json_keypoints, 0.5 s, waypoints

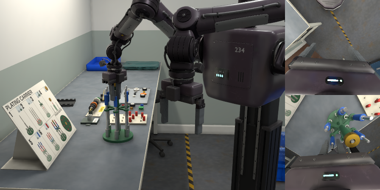R 260 -507 218, 0 0 -100, -100 -8 0, 26. L 506 77 315, 0 0 -100, 0 100 0, 110. Base. Camera 1198 642 659, -67 -69 -28, -72 70 -1
{"right": {"points": [259.6, -506.9, 337.8, 282.9, -505.1, 217.9, 237.3, -508.7, 217.7]}, "left": {"points": [506.7, 76.4, 434.5, 506.4, 141.7, 314.7, 506.4, 11.7, 314.4]}, "base": [0.0, 0.0, 0.000]}

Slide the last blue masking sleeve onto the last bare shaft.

{"right": {"points": [256.0, -510.9, 391.4, 279.3, -509.6, 271.5, 233.6, -512.3, 271.3]}, "left": {"points": [506.4, 76.5, 434.6, 506.1, 141.7, 314.7, 506.2, 11.7, 314.5]}}
